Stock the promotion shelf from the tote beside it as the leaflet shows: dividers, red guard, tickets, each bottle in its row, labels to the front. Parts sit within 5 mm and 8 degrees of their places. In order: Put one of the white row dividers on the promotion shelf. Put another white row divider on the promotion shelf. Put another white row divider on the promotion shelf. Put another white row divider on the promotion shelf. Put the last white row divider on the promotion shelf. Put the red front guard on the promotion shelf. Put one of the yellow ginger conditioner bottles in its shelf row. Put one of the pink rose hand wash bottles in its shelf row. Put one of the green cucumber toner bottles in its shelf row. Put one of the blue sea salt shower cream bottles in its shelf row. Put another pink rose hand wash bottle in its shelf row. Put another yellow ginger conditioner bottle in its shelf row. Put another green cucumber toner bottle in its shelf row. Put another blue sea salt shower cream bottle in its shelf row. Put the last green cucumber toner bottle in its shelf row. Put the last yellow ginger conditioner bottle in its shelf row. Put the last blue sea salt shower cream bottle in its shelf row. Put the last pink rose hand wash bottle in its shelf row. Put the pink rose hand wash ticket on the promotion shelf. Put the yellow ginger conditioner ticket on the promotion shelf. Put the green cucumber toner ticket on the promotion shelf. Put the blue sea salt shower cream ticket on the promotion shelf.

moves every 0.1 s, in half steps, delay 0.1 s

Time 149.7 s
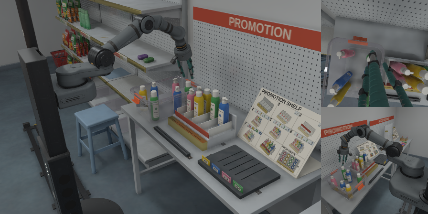C527 R540679707523593527596481481056e478588656

R500518506
hold
hold
hold
R499514499
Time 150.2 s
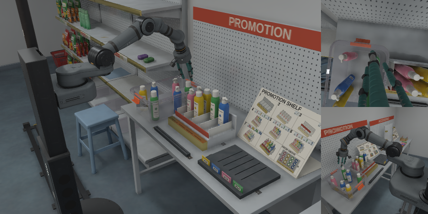C527 R540682708524593528596481481056e479589656

R497528497
R497538497
R497540497500500500497
R499536499
R500528500
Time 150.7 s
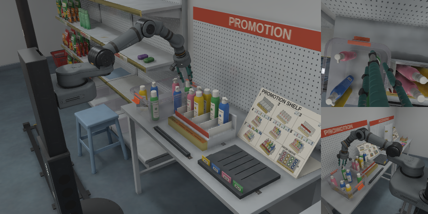C527 R539692708524593528596481481053e480594657

R500514500
R500504500
hold
R500500500
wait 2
R500502500500500500460
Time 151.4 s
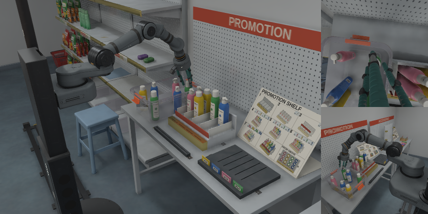C527 R539694708524593528596481481053e480595657

R500502500500500500460
R500502500500500500460
R500500500500500500460
R500500500500500500460
hold
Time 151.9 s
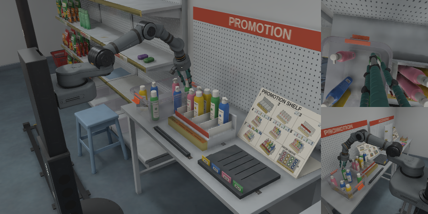C527 R539694708524593528596481481038e480595657

hold
hold
R500480500
R500456500
R500426500
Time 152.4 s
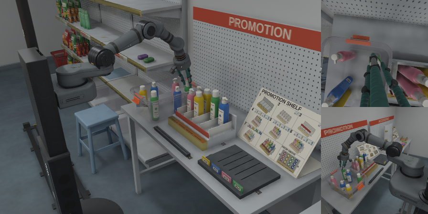C527 R539690708524593528596481481038e480592656

R499406499
R501392499
R503390497
R503388494
R503390486
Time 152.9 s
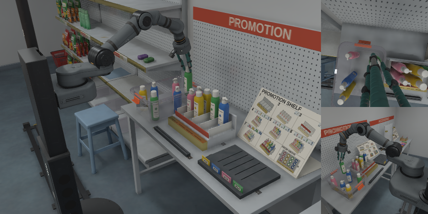C527 R539663707524593528596481481038e475579653

R508398466
R515410442
R522426421
R524436409
R524448401
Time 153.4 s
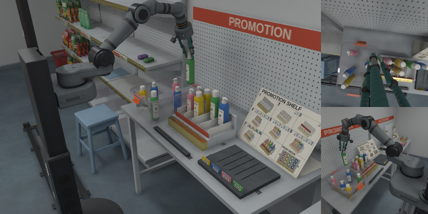C527 R544639688524593528596481481038e474569641

R523458399
R526472394
R527482395500498500500
R527490392500496500500
R526494394500492500500
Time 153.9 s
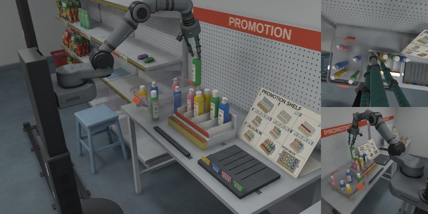C527 R550633659523593529597481483038e476566624

R526496394500490500500
R526500394500488500500
R526512399499488499500
R523530408499488499500
R512562442500488500500
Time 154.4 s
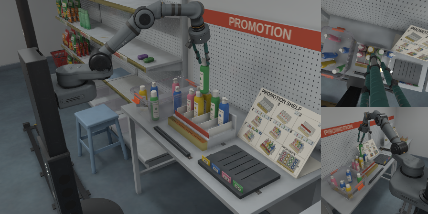C527 R556636635520593531598481494037e483571607

R507592473500488500500
R501606493500490500500
R499606496497490500500
R497596497499492501500
R497584497499496501500
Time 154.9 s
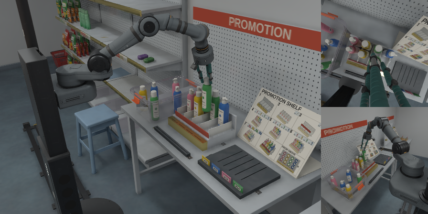C527 R557663631517593533598481503037e488579603

R500564497500498500500
R499542501
R497520500
hold
hold
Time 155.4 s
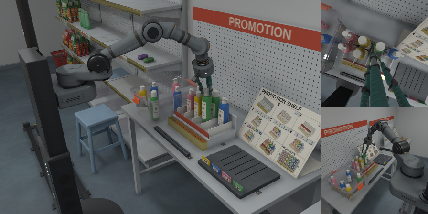C527 R557674630516593533598481504037e490583603

hold
R501508504
R504518507501498499500
R504524507
R504524504
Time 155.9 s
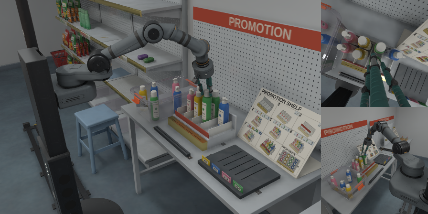C527 R558678631517593534598481505037e491586603

R503520503
R500516500
R500508500
hold
hold
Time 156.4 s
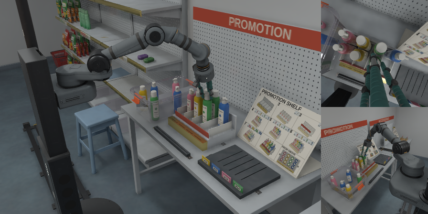C527 R558681632517592534598480505037e493588604

R500504500500500500515
hold
hold
hold
hold
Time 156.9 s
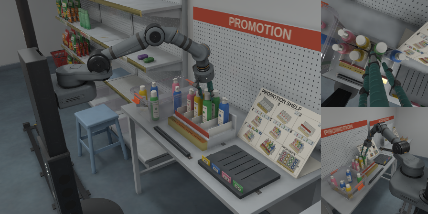C527 R558681632517592534598480505053e493588604

hold
R500496500
R500478500
R500456500
R496428504500502500500
R490420516499508504500
